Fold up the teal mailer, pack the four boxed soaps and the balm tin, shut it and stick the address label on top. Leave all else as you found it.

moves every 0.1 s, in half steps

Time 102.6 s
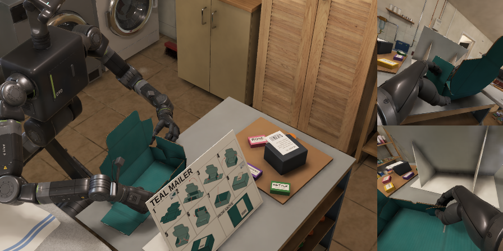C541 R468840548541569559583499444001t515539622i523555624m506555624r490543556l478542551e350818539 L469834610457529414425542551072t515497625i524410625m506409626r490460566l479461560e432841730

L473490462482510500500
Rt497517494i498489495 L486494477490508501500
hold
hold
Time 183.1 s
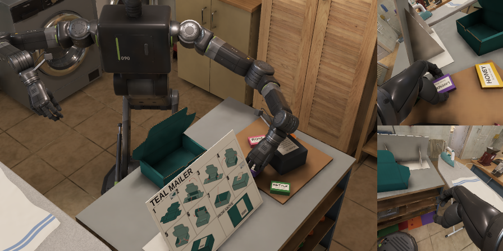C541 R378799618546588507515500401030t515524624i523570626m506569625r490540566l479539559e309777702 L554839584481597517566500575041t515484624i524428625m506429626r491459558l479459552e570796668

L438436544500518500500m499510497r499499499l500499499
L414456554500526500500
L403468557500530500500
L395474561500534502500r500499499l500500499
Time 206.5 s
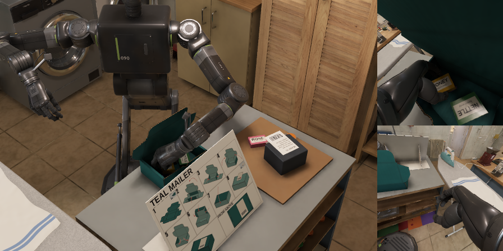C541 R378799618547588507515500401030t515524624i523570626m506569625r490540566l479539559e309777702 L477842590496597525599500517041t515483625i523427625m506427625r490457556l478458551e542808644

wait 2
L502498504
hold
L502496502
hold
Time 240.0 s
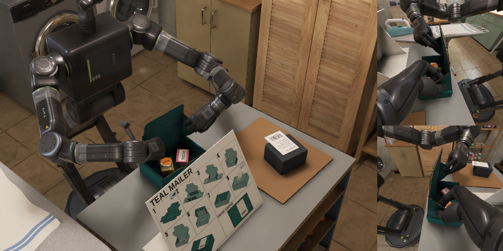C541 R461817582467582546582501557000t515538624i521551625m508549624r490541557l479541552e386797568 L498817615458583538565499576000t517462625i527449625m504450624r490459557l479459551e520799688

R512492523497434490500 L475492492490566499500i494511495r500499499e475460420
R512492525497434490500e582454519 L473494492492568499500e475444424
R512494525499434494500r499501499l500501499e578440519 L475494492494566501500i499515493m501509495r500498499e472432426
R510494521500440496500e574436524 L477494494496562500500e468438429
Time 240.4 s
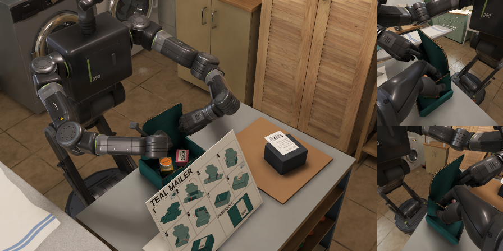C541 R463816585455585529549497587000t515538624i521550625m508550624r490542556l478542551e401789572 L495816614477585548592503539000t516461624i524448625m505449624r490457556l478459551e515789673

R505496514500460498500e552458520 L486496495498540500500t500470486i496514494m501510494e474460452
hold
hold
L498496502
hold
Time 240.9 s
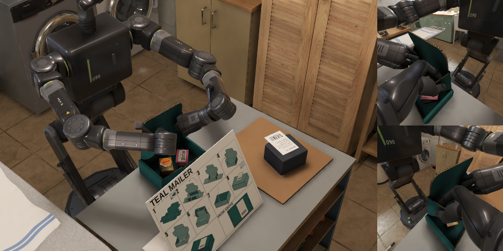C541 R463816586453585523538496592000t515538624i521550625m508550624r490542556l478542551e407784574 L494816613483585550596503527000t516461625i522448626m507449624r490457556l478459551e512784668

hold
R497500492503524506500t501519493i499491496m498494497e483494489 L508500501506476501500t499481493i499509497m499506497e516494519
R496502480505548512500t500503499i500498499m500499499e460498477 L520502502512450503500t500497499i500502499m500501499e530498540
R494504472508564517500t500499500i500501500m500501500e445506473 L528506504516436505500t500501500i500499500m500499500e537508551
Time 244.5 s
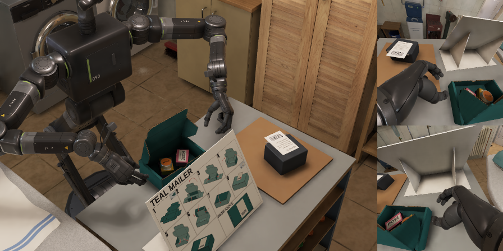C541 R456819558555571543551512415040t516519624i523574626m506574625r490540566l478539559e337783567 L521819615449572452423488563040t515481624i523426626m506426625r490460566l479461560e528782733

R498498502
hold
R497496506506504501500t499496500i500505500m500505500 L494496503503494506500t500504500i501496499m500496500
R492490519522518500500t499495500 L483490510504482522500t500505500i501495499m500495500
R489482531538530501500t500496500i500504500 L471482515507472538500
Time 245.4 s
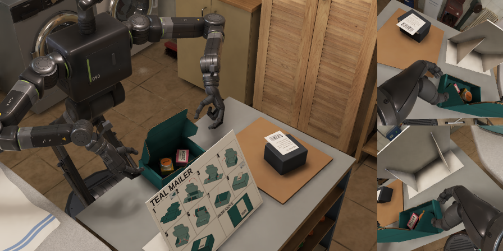C541 R452814568570552549523549416049t515515624i524579626m506579625r490540566l478539559e334782568 L512814619441552439420451536050t515485624i524421625m506421625r490460566l479461560e527782736

R485482537548534502500 L466482519508466545500
R487482539546534500500 L466482519510466545500
R485482539546534500500 L463482517510466547500
R495486541540530501500 L461484509507472540500e500494498
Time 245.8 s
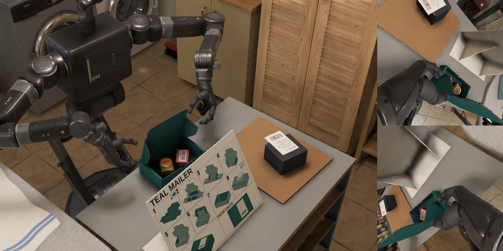C541 R450811575581537545504573432049t515515624i524579626m506579625r490540566l478539559e332782568 L505810622442538428434426514050t515486624i524421625m506421625r490460566l479461560e527781738

R520492542524518500500 L453492486504484524500e506498475
R542500545 L451500466e510504453
R547508534 L459510461
R542512518502502504500 L475512464502496502500
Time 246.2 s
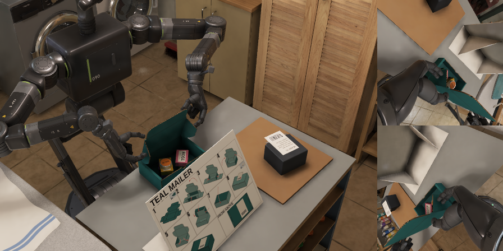C541 R457811583583534543500578438049t515515624i524579626m506579625r490540566l478539559e340784566 L497811616443535425438422511050t515486624i524420625m506421625r490460566l479461560e528782731

R536514501507510509500 L491516465510488503500
R535518491510520519500e567500484 L503520464521480506500
R535524483512528527500e577494483 L511524461529474508500
R536530479511530535500 L514530459537470505500
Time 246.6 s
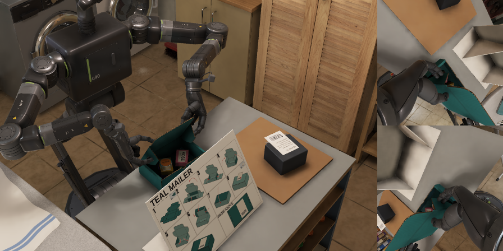C541 R464816580583544534480581444050t515515624i524579626m506580625r490540566l478539559e352784563 L499816609453544424442419490050t515486624i524420625m507420625r490460566l479461560e529783719

R536538479504530542500m500500501 L512536459542468496500
R533536483490526541500 L511534465539474483500
R523526486470514529500 L508524475523488466500
R513514489457500518500 L509514485508500455500
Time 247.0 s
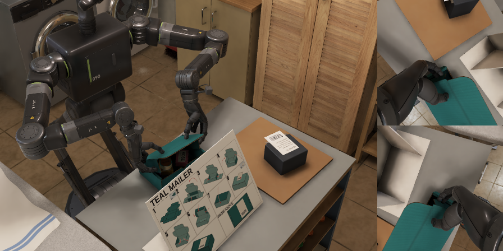C541 R470823575574565517455567441051t515514624i524579626m506581626r490540566l478539559e370783562 L502823603471565430434433466051t515486624i524420625m506419625r490460566l479461560e528780701

R507508491453494510500m500498500 L507508491502506450500
R509508491451494508500 L507508491500506450500m499502500
R509512489451494510500e539510507 L509512489500506450500t500499500m500501500e487514463
R507510489459494510500e535514507 L509510489500506458500e487528471
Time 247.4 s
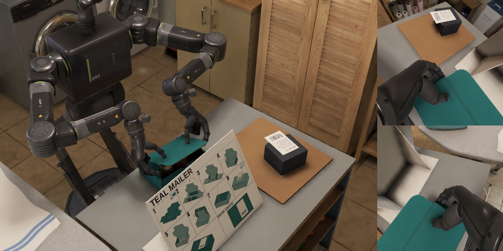C541 R471825573570572498455541421050t516513624i524579626m506579626r490540566l478539559e378782563 L504825601491572431414459469051t515487624i524420625m506421625r490460566l479461560e526780693

R504506496476496504500t499501501 L504506496500504476500
R500500500490500501500 L500500500499500490500t500498500
Rt499502500m500500499
hold
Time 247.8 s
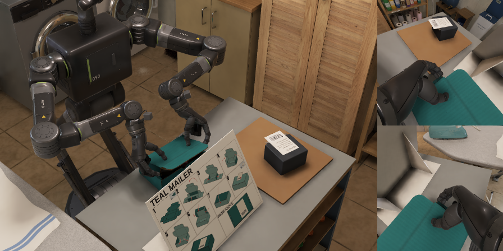C541 R471825572569572493455535418050t515514625i524579626m506579625r490540566l478539559e380783563 L505826600496572431411466470050t515486624i524420625m506421625r490460566l479461560e525783691

R500498500500498500500t499500500i500501500m500502500
R492476497498490504500t499493500i500507500m500508500
R483450493497480510500t499486500i500513500m500513500
R488436497496464518500t500482499i500516500m500516500
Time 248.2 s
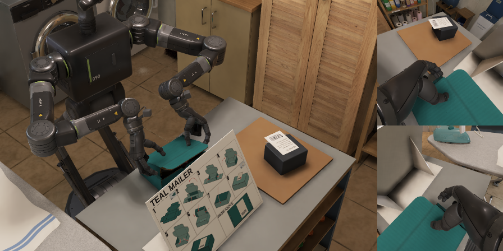C541 R470820571566575498462532413070t514504625i524590626m506590625r490540566l478539559e378781563 L505826600495572431411466470050t515486624i524420625m506421625r490460566l479461560e525783691

R500448504494450527500t501484499i500513500m500516500
R513456507493440531500t501487498i500513499m500514500e500452498
R515460509493438533500e504450500 Lt499500500
R517464513493438533500i500505499
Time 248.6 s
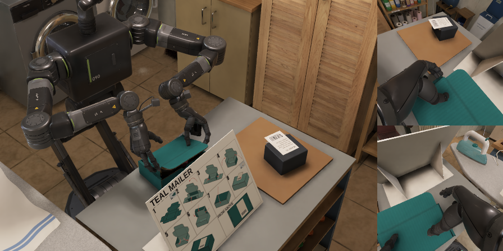C541 R471812573545587517493523403096t515489623i524605624m506606625r490540566l478539559e377771562 L505825600495572431411465470050t515486624i524420625m506421625r490460566l479461560e525783691

R517470517493438531500
R520478520493438531500
R522482522493438531500
R524488524493438531500
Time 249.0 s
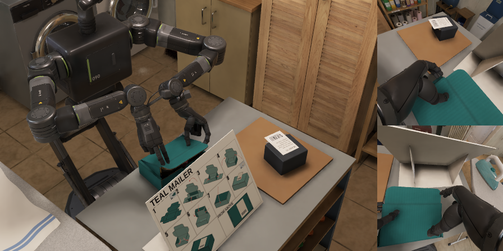C541 R474808577517595526529520407096t515488623i524605624m506606625r490540566l478539559e382766563 L505825600495572431411465470050t515486624i524420625m506421625r490460566l479461560e525783691

R524490526493438531500
R524490526491438531500
R522490526491440531500e552476520
R514492519494458523500e535480515
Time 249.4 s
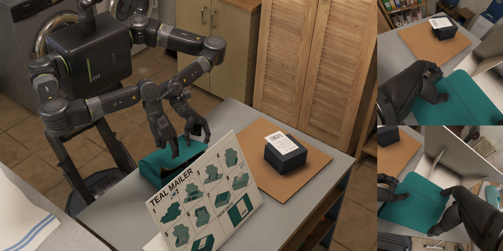C541 R478807582486597521560525424096t515488623i524605624m506606625r490540566l478539559e393762567 L505825600495572431411465470051t515486624i524420625m506421625r490460566l479461560e525783691

hold
hold
R498496500
Lt499498499
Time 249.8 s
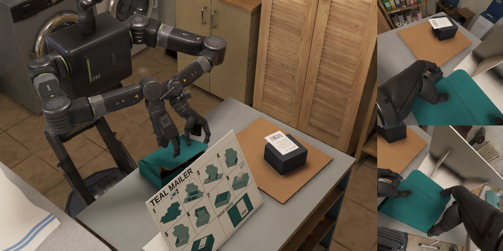C541 R478807582483597520562526426096t515488623i524605624m506606625r490540566l478539559e395761568 L505825600495572431411465470051t515486624i524420625m506421625r490460566l479461560e525783691

hold
hold
hold
R498498502 Lt500498500
hold
Lt500498501
R498498502
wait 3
Rr500500502
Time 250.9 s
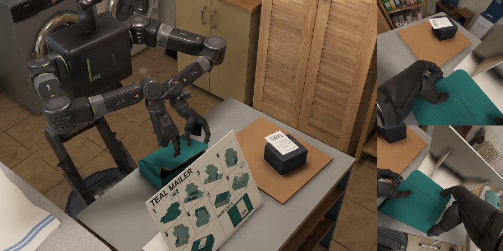C541 R478807583483597520562526426096t515488623i524605624m506606625r490540566l478539559e395760568 L505825600495572431411465470050t515486625i524420625m506421625r490460566l479461560e525783691

Ri499500500m499500500r500500518l501497508
Ri498500500m498500500r498514542l500503531
Ri498501500r497553551l496531547
Rr497557534l492561533
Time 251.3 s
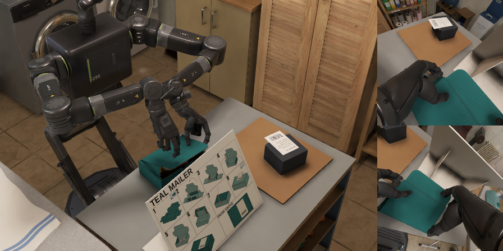C541 R478807583483597520562526426096t515488623i522605625m505606625r487573621l476556604e395761568 L505825600495572431411465470050t515486625i524420625m506421625r490460566l479461560e525783691

Rr500543510l493557509
Rr501521499l497531495
Rr501511498l500510496 Lt500499499
Rl501505497
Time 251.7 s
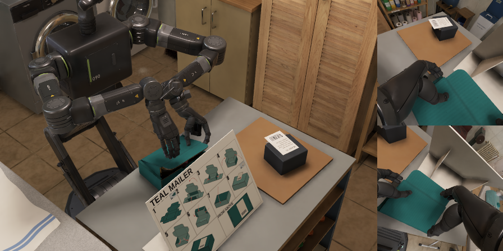C541 R478807583483597520562526426096t515488623i521604625m504606625r488605622l471602604e395761568 L505825600495572431411465470050t515486624i524420625m506421625r490460566l479461560e525783691

Rl501503498
hold
hold
hold
hold
hold
Lt500498501
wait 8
Lt500499499
hold
hold
hold
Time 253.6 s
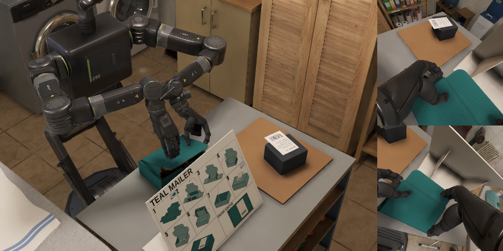C541 R478807583483597520562526426096t515488623i521604625m504606625r488606621l472603603e395761568 L505826600495572431411465470050t515486624i524420625m506421625r490460566l479461560e525783691

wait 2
R504522498 L505484512t500504500i500495500m500495500
R509544493 L512472523500504496500t500512500i500489500m500489500
R518552496502500502500 L515464535494520476500t500519500i500485500m500485500
R526542502504500502500 L510466541488538453500t500517500i500486500m500485500
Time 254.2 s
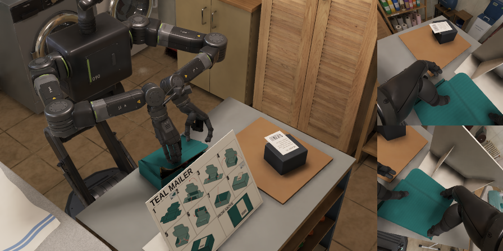C541 R480813582483596520562527426096t515488623i521604625m504606625r488606621l472603603e396764568 L507822604496572430408470475073t515498624i524409625m506410625r490460566l479461560e527781696

R535542507506500505500m500501500 L496476547485548439500t500509500e514512573
R541548512509500507500 L484486548482550435500t500502500
R546554516511500509500 L470498545483550437500t500499500
R542556516511500509500 L461504539483550437500
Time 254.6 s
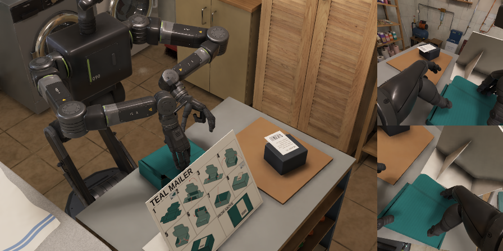C541 R488823584478594526561534428096t515488623i521604625m504606625r488606621l472603603e405769572 L505818613501565424401511508090t515506624i524401625m506401625r490460566l479461560e529783711

R533546513511500509500 L451514532483550437500
R523536510511500509500m500502499 L446522525482550435500e496528549
R511528509511500507500 L441528515483552437500e495522535
R501528510511500507500m502503500 L444532505483550437500e498518522
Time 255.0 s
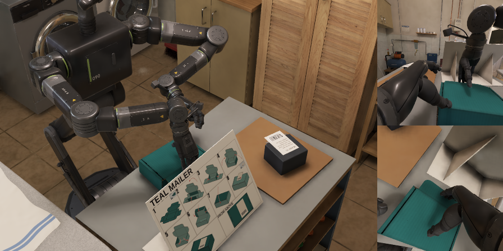C541 R493830586473591531558542430096t515488623i521604625m502607624r488606621l472603603e413774577 L495822617499556417423553536090t515506624i524401625m506401625r490460566l479461560e529788720

R495526508511498507500m503502501 L451536492483550439500e497516506
R493524507511498507500 L458536484485544445500
R491520507511500507500i500502499m502500501 L474528476491530465500
R489520509509500507500m501498501 L486518477
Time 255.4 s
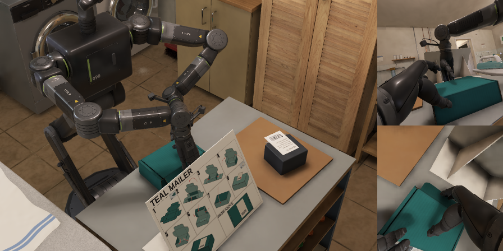C541 R493833587470588536557547432096t515488623i521605624m504610624r488606621l472603603e415776578 L487829615494549413459578547090t515506624i524401625m506401625r490460566l479461560e528791720

R487516509m501497501 L496506482
hold
Rm500496502
Ri500502499m500495502
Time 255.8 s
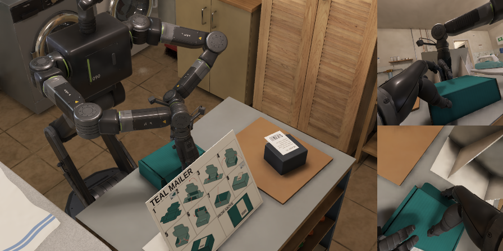C541 R493833587470588536557547433096t515488623i521605624m505609625r488606621l472603603e414776578 L487830613493549413460579547090t515506624i524401625m506401625r490460566l479461560e528792718

hold
Rm500494501
hold
Rm500493502 L496496500
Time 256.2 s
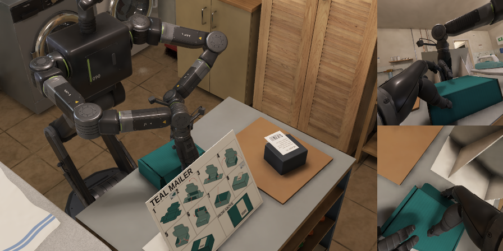C541 R493834587469588536557547433096t515488623i521604625m504607625r488606621l472603603e414777578 L487830613493549413460578547091t515507624i524401625m506401625r490460566l479461560e528792718

Ri501503499
hold
Ri501504498 Lt500498501
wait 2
Rm499496501
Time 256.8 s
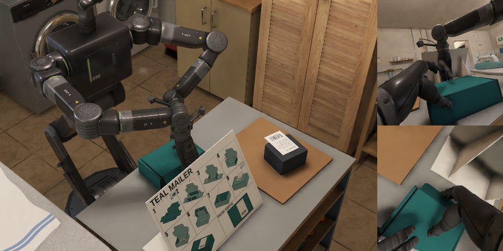C541 R493834587469588536557548433096t515488623i521605624m504606625r488606621l472603603e414777578 L487829613493549413460578548091t515506624i524401625m506401625r490460566l479461560e528792718

Lt500497500
Ri500504498
hold
hold
Lt500497501
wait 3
Ri500504498
hold
Ri500505497
hold
Ri501506497 Lt499497501
hold
Ri500502499
Ri500499500
Lt500496500
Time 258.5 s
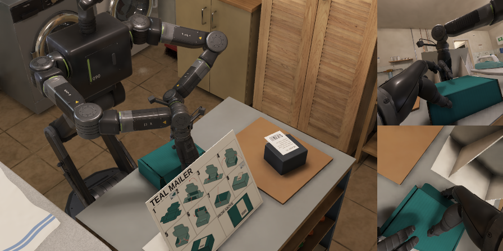C541 R493834587469588536557548433096t515488623i521605624m504606625r488606621l472603603e415777578 L487829613493549413460578548091t515506625i524401625m506401625r490460566l479461560e528792718

hold
hold
L498498498498500498500
R492506505502500502500
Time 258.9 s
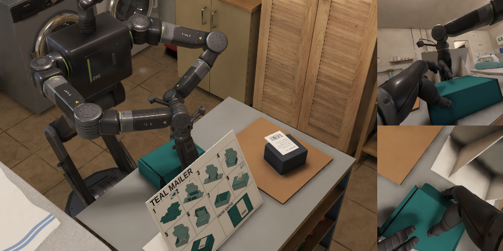C541 R493834587469588536557548433096t515488623i521605624m504606625r488606621l472603603e415777578 L487829613493549413460579547090t515506624i524401625m506401625r490460566l479461560e528792718

R495506494489502491500
R501506484478504482500e477490484 L496496500498500498500t499496501
R504504478483504483500i500503499m499498501
R508502477i500505498m499500500 L496496500498500498500
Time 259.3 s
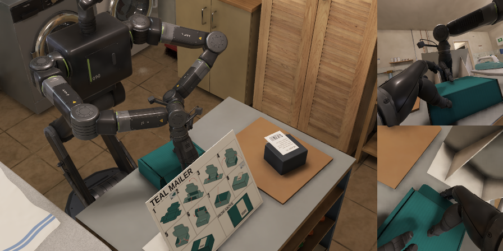C541 R494835585477594527559535428096t515488623i521603625m504603626r488606621l472603603e412775576 L487829613493548413461579546090t515505624i524401625m506401625r490460566l479461560e528792718

R507498485506502505500i500503499m500501500 L498498500498500498500
R500492498513502511500m500502500 L498498500496500496500
R491480509511500509500
R483474517m501501500 L496498500t499498501
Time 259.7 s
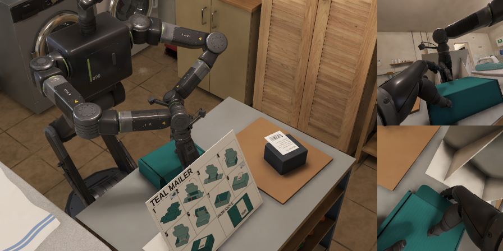C541 R495835583473591532557542429096t515488623i521606624m503607626r488606621l472603603e414776577 L487829613494547412462581545089t515505624i524401625m506401625r490460566l479461560e527792718

R480470524498500498500 L496498500498500498500
R476472526491500493500m501497500
R473478532485500487500m501494500
R469482539481500484500m501492501 Lt499497500
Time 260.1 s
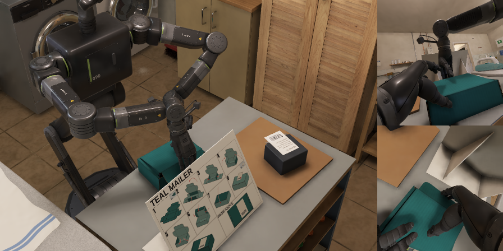C541 R491829588478594527559535427096t515488623i521607624m504610625r488606621l472603603e409773574 L487829613494546411462581545090t515506625i524401625m506401625r490460566l479461560e527792718

R471486537483500485500i500498501m501493501
R475492530489500491500m500494501e485486491
R478498524
R480500522
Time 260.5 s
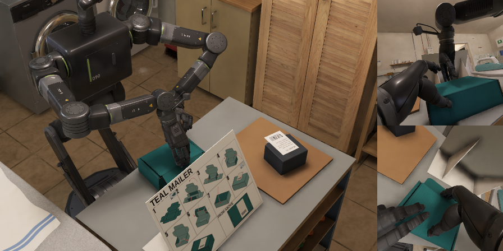C541 R487828594485597518561524424096t515488623i521605624m504606625r488606621l472603603e405770572 L487829613494546411462581545090t515506624i524401625m506401625r490460566l479461560e527793718

R485500513m500496501
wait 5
Rm500494501
hold
hold
hold
Lt498498500
Rm500494502
hold
Rm499493501
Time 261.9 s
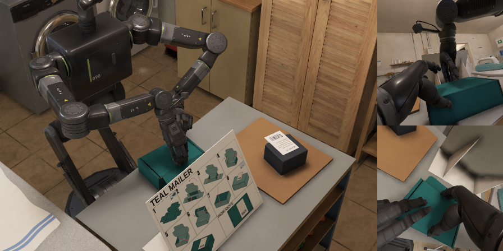C541 R485828595485597518561524424096t515488623i521605624m504607626r488606621l472603603e405770571 L487829613494546411462581545090t515506624i524401625m506401625r490460566l479461560e527793718

R496500502
hold
Rm500494501
Lt499497501
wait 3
Rm501494501
hold
hold
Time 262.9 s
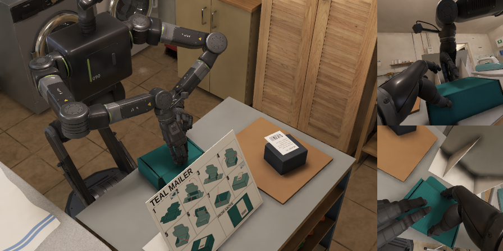C541 R485828595485597518561524424096t515488623i521605624m504606625r488606621l472603603e405770571 L487829613494546411462581545090t515506624i524401625m506401625r490460566l479461560e527793718

hold
hold
hold
hold
Rm500493500
hold
hold
hold
hold
hold
Rm501493501
hold
Rm501493502
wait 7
Rm500493501
hold
hold
R505502494498502498500
R519506482494506495500
R533516463495508494500m500495500
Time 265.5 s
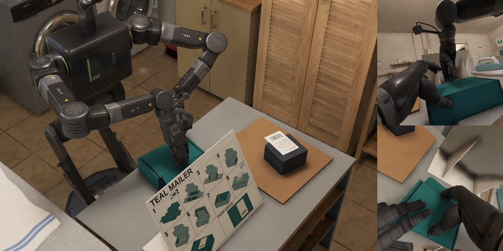C541 R487828594487598517560521423096t515488623i521605624m504600626r488606621l472603603e406770572 L487829613494546411463581545090t514505625i524401625m506401625r490460566l479461560e527793718

R542528446502504500500m500501500 Lt500498500
R543534438509502507500m500508500 Lt501501500
R535538445515500511500m500514500
R524542458521500516500m501520501 Lt501502500
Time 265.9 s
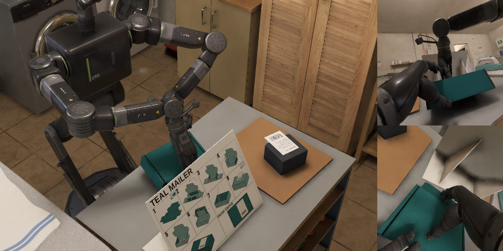C541 R495830584485597521558526422096t515481620i521605624m504584624r488606621l472603603e411773575 L486829614494546411463582544089t515505625i524401625m506401625r490460566l479461560e527793718

R517548468528500520500t501508503
R508550481526500518500t501511504m500529502
R498550496515500513500t501513505m500538499
Rt501516506m500537500
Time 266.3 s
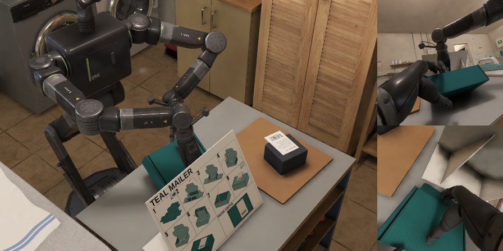C541 R498831580476591534554542427096t514478619i521605624m505581624r488606621l472603603e417775580 L486829613494546411463582544090t515506625i524401625m506401625r490460566l479461560e527793717

R502502496500500500500t501525507i500495501m500537499r500494500l500497502
Rt502527508m500540498
Rt502526506m499540494
Rt500500499m499502499 L500498498
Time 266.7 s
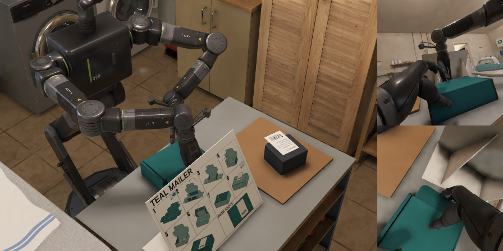C541 R498832580475591534553542427091t516504627i521600625m504621622r488601621l472600605e417775580 L487829613494546411462581544090t515506625i524401625m506401625r490460566l479461560e527793718

Rt499490498m500483503
R494492503m500480504
Rt500494499m500487502
Rm500494501
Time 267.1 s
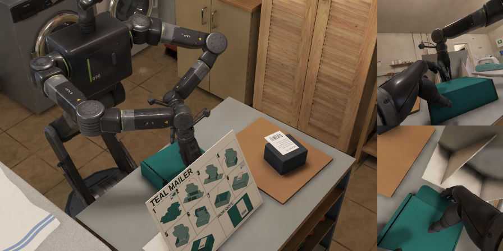C541 R498831580476591534554542427093t515494625i521600625m504603625r488601621l472600605e417775579 L487829613494546411463582544090t515506625i524401625m506401625r490460566l479461560e527793718

Rm500496501
hold
R496498498500498498500t500495498i500504499m500502500r500505500l500504498 L498498498
R493496487496494498500t500494498i500505499m500505500l500505497 L497498494
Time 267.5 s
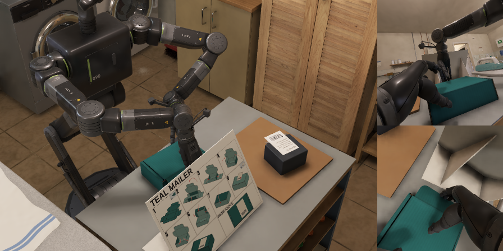C541 R498831580476591534554542427094t515492624i521601625m504601625r488602621l472600604e416775579 L487829613494546411463581544090t515506625i524401625m506401625r490460566l479461560e527793718

R492500477496492496500m500505500r500505500 L499498488500502500500
R496512476498494498500 L499498484
R503524484504498502500l499502499 L499498484502502500500
R505528492511498509500 L497498488502502500500
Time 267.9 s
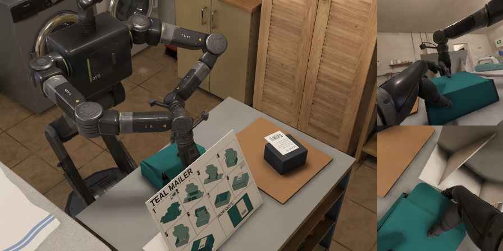C541 R498833576475591532557541429096t516486622i521606624m504606625r488607621l473603603e416776579 L487829610493546412463581545090t515506625i524401625m506401625r490460566l479461560e527793716

R502524498513500513500t500502501 L499496492
R496518502511500509500t500504502 L499498494500502500500
R494510505506500503500t500505502 L499498494
Rt500505502
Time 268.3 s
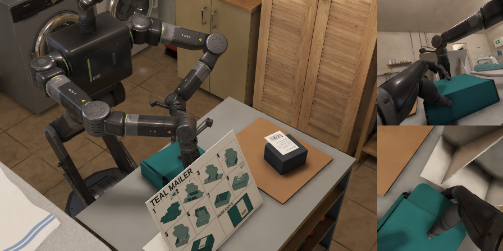C541 R498837576469587539554550433096t515486622i521605624m504606625r488607621l472604602e420779583 L487829609492546412463581546090t515506625i524401625m506401625r490460566l479461560e527792715

R494500503500500500500
hold
Rt500503501
hold
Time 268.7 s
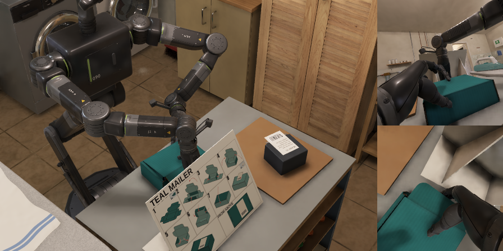C541 R498837576469586539554550433096t515488623i521605624m504606625r488607621l472604602e420779583 L487829609492546412463581546090t515506625i524401625m506401625r490460566l479461560e527792715

R495492506491500493500
R487484515479500484500
R482480520t500501500
R483484517498500496500
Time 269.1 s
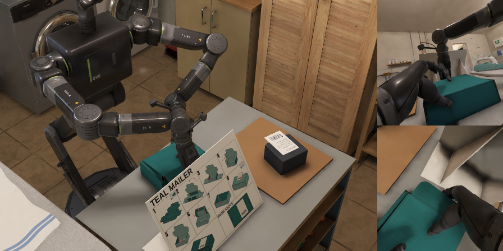C541 R496835578475592531557540428096t515490624i521607624m504606625r488607621l472604602e414777578 L487829609492547412463581546091t516507625i524401625m506401625r490460566l479461560e527792715

R487484515506500503500e500488498
R487480517t500499500 Lt499499500
R482476522498500498500t500498500
R478474528494500495500i501496502 Lt498498500
